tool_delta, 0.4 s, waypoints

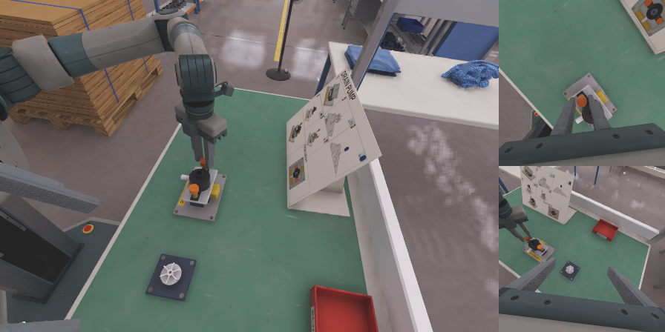R -175 272 90, 57 80 17, 28 0 -96, 128. L -91 485 439, 0 100 0, 79 0 -61, 32. Base. Camera 590, 6 75 66, 100 -8 0

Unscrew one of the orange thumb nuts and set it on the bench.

R500501500500500499500 L499500499499500620500 B500501500
